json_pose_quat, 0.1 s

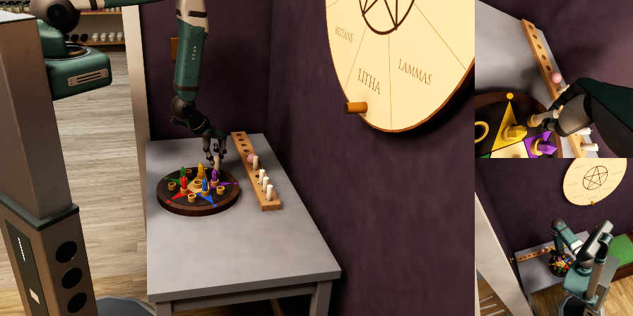R 443 -174 90, -7 -15 -99, 97 -22 -4, 5, tips 16 32 124, 16 60 125, 7 45 63. Base. Camera -519 -1061 782, 68 57 -46, 64 -77 1
{"arm": {"position": [0.443, -0.174, 0.090], "rotation": [0.036, 0.777, 0.624, -0.074], "gripper": 0.005, "thumb": [0.016, 0.032, 0.124], "index": [0.016, 0.060, 0.125], "middle": [0.007, 0.045, 0.063]}, "base": [0.000, 0.000, 0.000]}

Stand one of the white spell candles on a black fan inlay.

{"arm": {"position": [0.443, -0.174, 0.086], "gripper": 0.000, "thumb": [0.017, 0.044, 0.121], "index": [0.018, 0.048, 0.122]}}
